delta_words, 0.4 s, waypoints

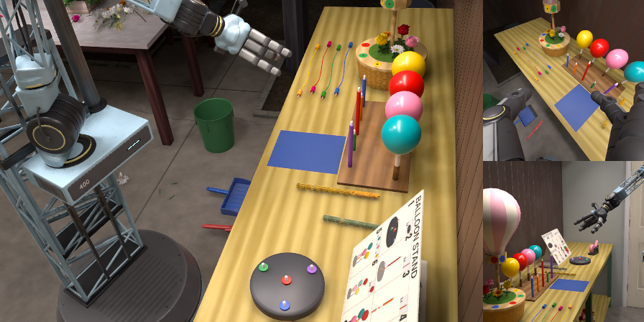R -19 697 1311, 66 64 39, 49 3 -87, 112, tips 0 -72 176, 30 125 157, 0 63 178, -30 125 157. Base. Camera 1890, -8 66 75, 99 12 0

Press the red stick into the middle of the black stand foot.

R right 35 down 8 away 6 tipnear 2 cw 7 tipright 1 close 29t500513500i500500500m500481500r500500500 B500500500
